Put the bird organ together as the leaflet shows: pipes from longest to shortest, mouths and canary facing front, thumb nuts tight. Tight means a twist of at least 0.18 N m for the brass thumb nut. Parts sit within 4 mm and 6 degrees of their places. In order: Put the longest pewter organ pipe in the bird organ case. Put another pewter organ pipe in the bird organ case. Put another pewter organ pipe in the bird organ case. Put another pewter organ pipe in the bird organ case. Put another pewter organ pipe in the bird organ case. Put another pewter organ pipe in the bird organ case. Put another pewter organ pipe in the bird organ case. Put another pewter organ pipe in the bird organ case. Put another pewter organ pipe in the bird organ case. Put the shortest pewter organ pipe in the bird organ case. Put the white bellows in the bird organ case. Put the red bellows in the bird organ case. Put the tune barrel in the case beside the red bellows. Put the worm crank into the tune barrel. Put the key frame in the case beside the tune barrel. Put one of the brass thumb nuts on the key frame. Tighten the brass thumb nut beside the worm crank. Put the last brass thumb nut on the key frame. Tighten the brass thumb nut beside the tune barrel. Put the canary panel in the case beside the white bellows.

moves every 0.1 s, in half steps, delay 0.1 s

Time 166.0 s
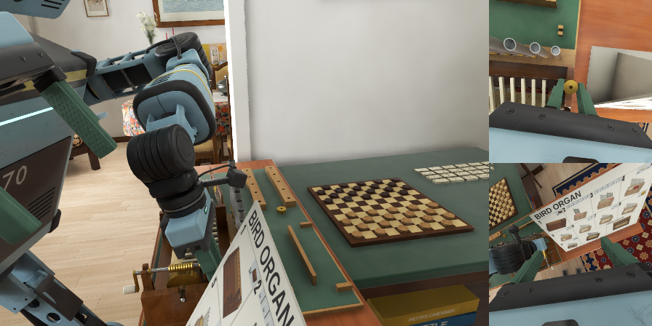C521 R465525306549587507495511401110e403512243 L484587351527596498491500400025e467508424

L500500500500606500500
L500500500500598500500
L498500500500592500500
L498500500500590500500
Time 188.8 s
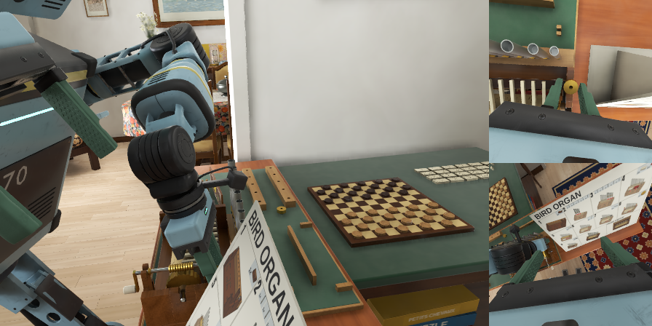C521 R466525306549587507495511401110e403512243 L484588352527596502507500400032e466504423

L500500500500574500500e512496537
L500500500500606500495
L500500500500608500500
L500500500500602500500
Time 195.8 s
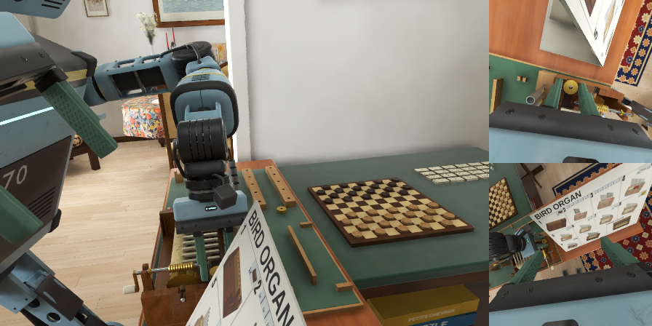C521 R466525306549587507495511401110e403512243 L484588351505596472402500482031e471511440

L500500500500466500500
L500500500500466500500
L500498500500466500500
L500498500500466500500
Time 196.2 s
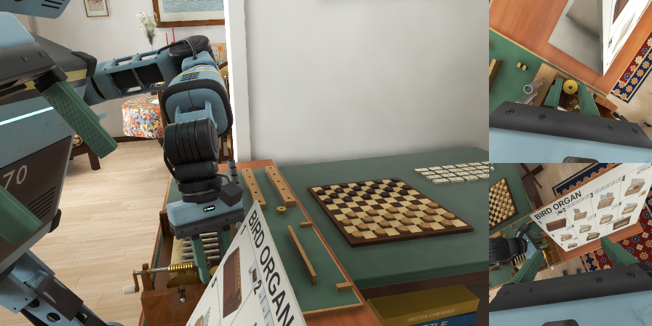C521 R466525306549587507495511401110e403512243 L484588351512596475411500454031e470509438

L500500500500466500500
L500500500500466500500
L500500500500466500500
L502500500500468500500
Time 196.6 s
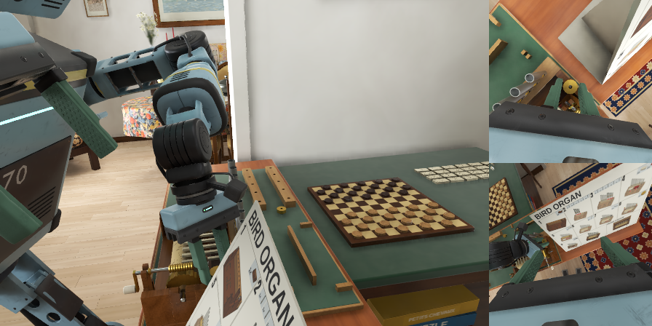C521 R466525306549587507495511401110e403512243 L484588351518596479426499432031e469506435

L502500500500468500500
L500500500500468500500
L500500500500480500500
L500500500
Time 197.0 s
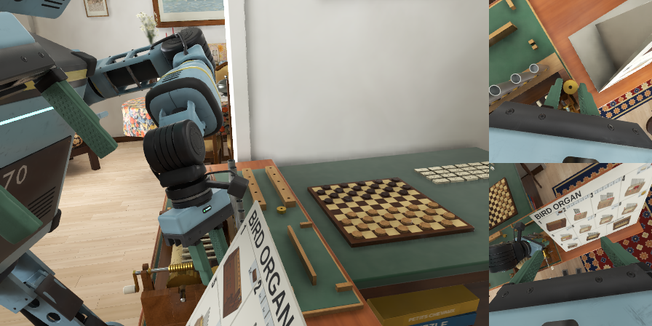C521 R466525306549587507495511401110e403512243 L484588351523596484445499416031e469505432

hold
L500500500500500500469
hold
hold
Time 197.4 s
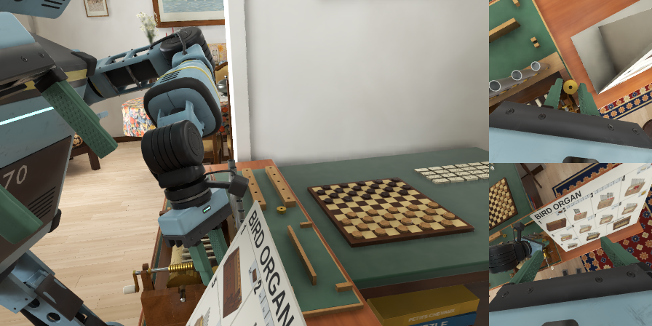C521 R466525306549587507495511401110e403512243 L484588351523596485448499415025e469505431

hold
L498500500500504500500
L498500500500516500500
L498500500500530500500
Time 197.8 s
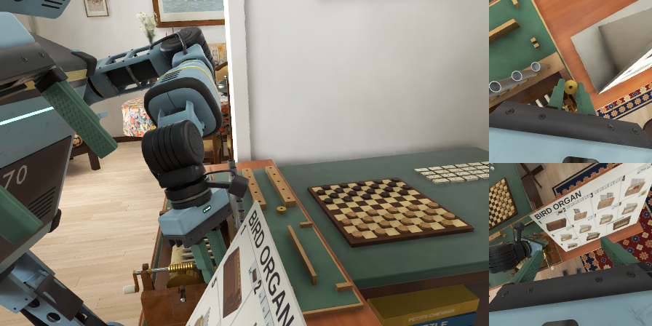C521 R466525306549587507495511401110e403512243 L484588351523596484446499416023e469505431

L498500500500538500500
L498500500500538500500
L498500500500538500500
L498500500500538500500
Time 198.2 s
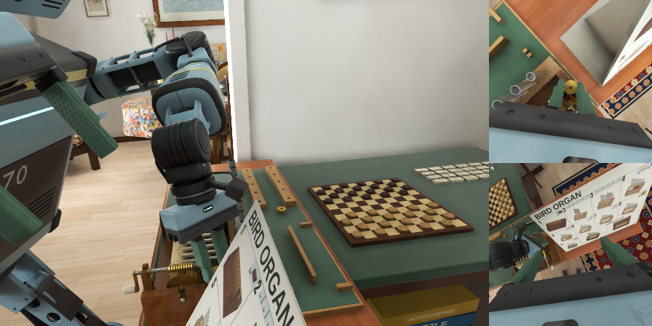C521 R466525306549587507495511401110e403512243 L484588351518596479425499434023e470507435

L498500500500538500500
L498500500500538500500
L498500500500538500500
L498500500500538500500
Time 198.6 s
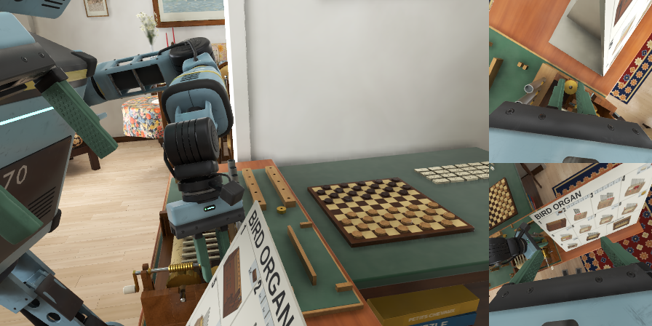C521 R466525306549587507495511401110e403512243 L484588351511596474409499458023e471510438

L498502500500538500500
L500502500500536500500
L500502502500522500500
L500502502500508500500
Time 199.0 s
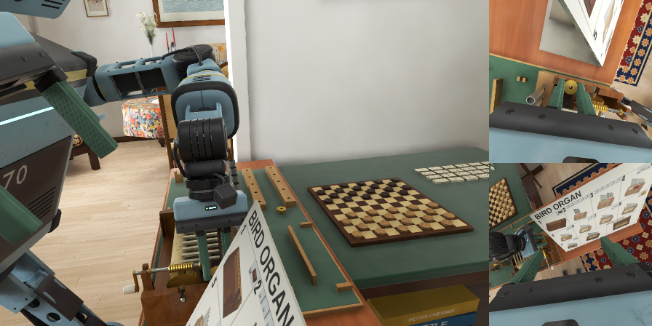C521 R466525306549587507495511401110e403512243 L484588351504596472401499484023e471513440

hold
hold
L500502500500500500510
L500502500500500500508
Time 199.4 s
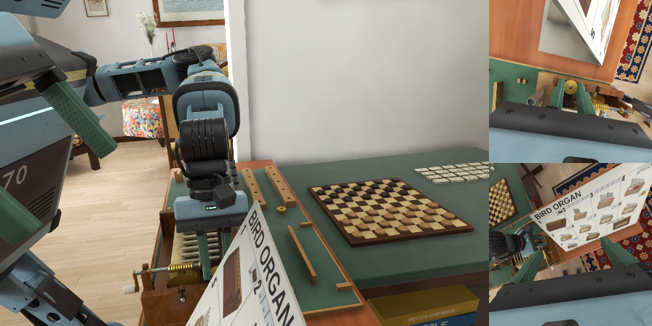C521 R466525306549587507495511401110e403512243 L484588351503596472401499486024e471514441

L500500500
hold
L502498500500496498500
L502498500500482500500e498486494
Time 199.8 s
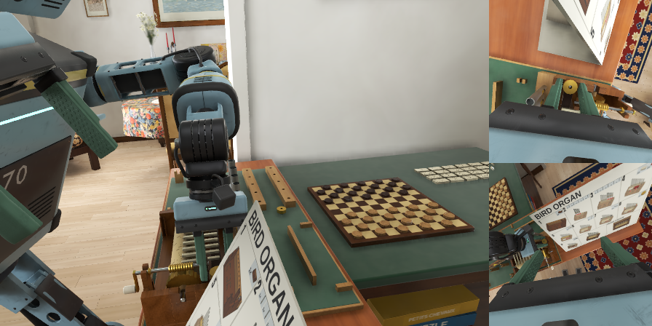C521 R466525306549587507495511401110e403512243 L484588351503596472401499485031e471514441

L500500500500468500500
L500500500500462500500
L500500500500462500500
L500500500500462500500
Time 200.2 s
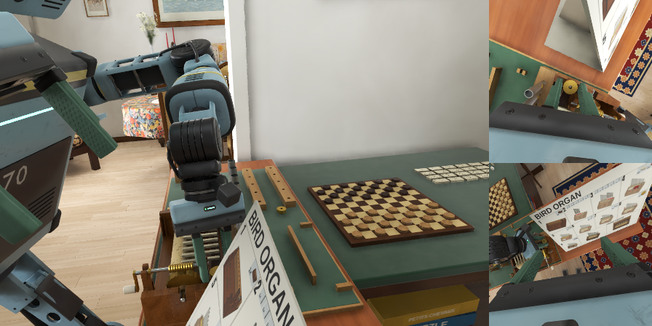C521 R466525306549587507495511401110e403512243 L484588351510596474407499463031e471511439

L500500500500462500500
L500500500500462500500
L500500500500462500500
L500500500500462500500e493480480
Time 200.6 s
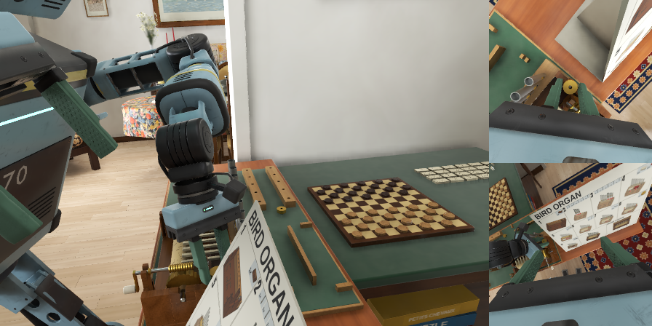C521 R466525306549587507495511401110e403512243 L484588351517596478422499438031e470508437

L500500500500462500500
L500498500500462500500
L500500502500466500500
L502500500500478500500
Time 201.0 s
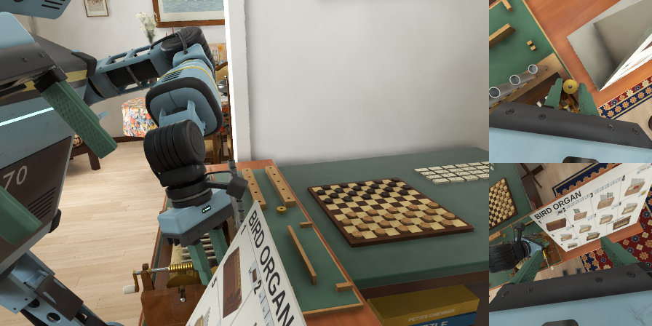C521 R466525306549587507495511401110e403512243 L484588351523596483443499418031e469505432

hold
hold
L498500500500500500469
hold
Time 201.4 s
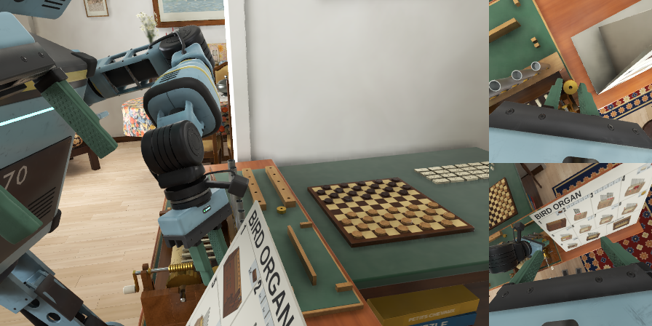C521 R466525306549587507495511401110e403512243 L484588351524596485448499414029e468504431

hold
hold
L500500500500504500500
L500500500500518500500
L500500500500532500500
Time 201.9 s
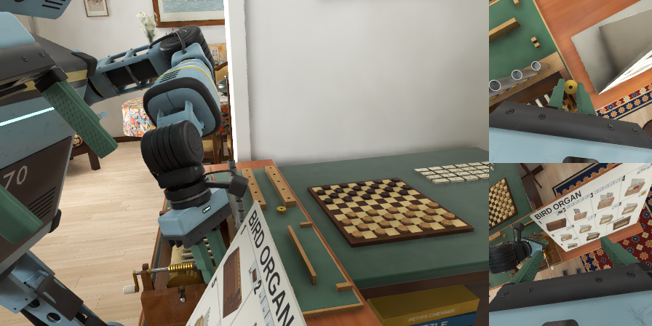C521 R466525306549587507495511401110e403512243 L484588351524596485447499415023e468504431

L500500500500536500500
L498500500500538500500
L498500500500538500500
L500500500500538500500
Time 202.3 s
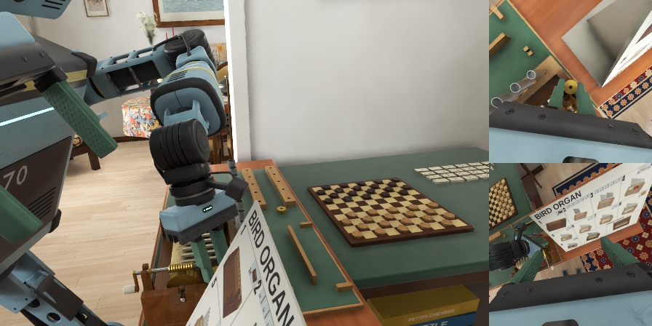C521 R466525306549587507495511401110e403512243 L484588351519596479427499431023e470506435

L500500500500538500500
L500500500500538500500
L500500500500538500500
L500500500500538500500
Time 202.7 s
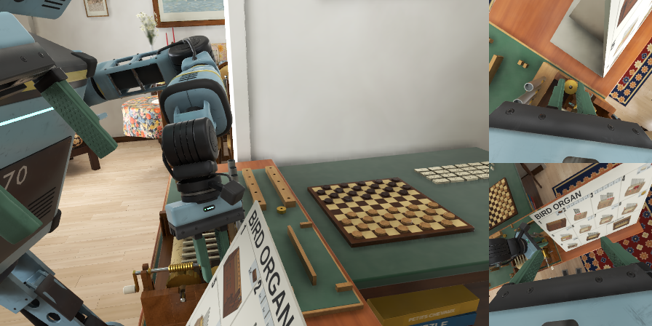C521 R466525306549587507495511401110e403512243 L484588351512596474411499455023e471509438

L500500500502538500500
L500500500502536500500
L500500500500522500500
L500500500500508500500
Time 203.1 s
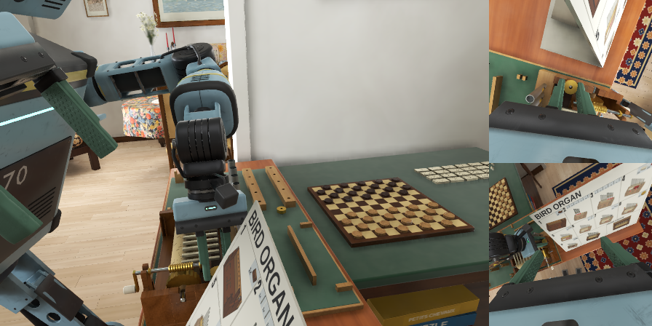C521 R466525306549587507495511401110e403512243 L484588351504596472402499482023e471513440

hold
hold
L500500500500500500510
L500500500500500500508
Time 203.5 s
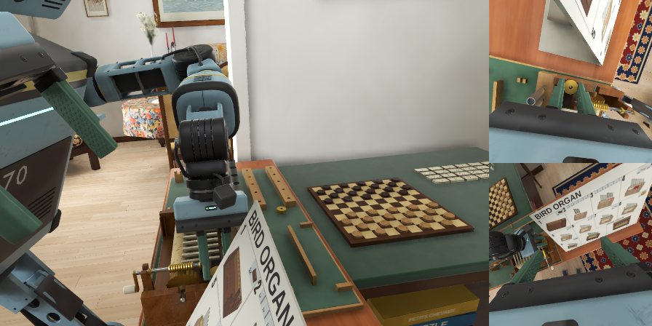C521 R466525306549587507495511401110e403512243 L484588351503596472401499485023e471513440

hold
hold
L500500500500492500500
L500500500500476500500
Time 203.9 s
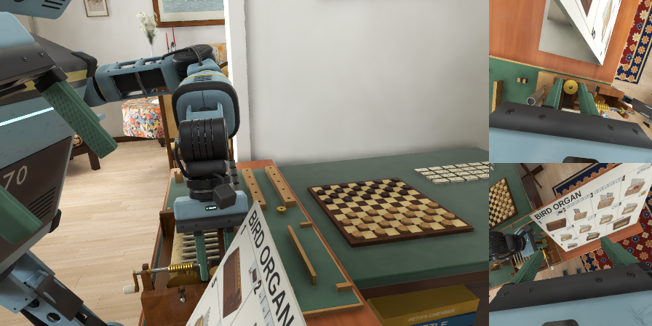C521 R466525306549587507495511401110e403512243 L484588351504596472401499484031e471513440

L500500500500466500500e497480488
L500500500500462500500
L500500500500462500500
L500500500500462500500
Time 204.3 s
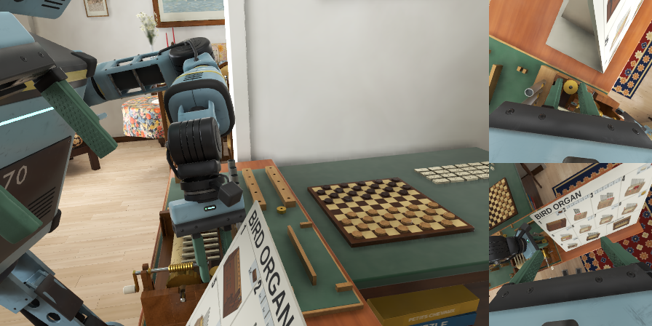C521 R466525306549587507495511401110e403512243 L484588351510596474407499463031e471510439

L500498500500462500500
L500500500500462500500
L500502500500464500500
L500500500500464500500
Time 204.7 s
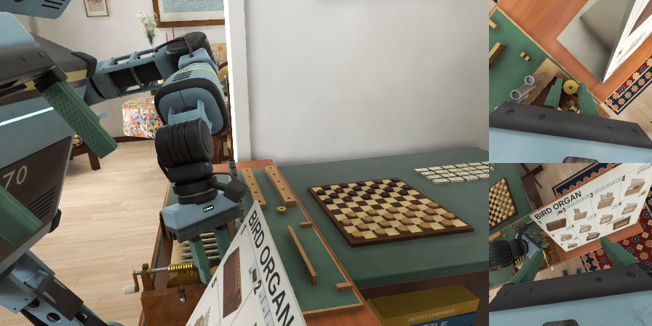C521 R466525306549587507495511401110e403512243 L484588351517596478424499435031e470507436

L500498500500462500500
L500500500500462500500e493486478
L500500500500470500500
hold
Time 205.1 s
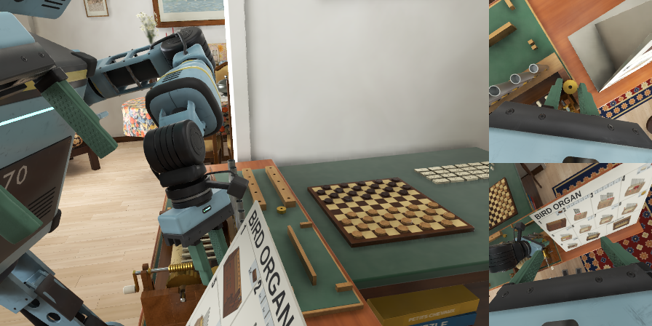C521 R466525306549587507495511401110e403512243 L484588351523596484444499417031e469505432

hold
hold
L500500500500500500469
hold
hold
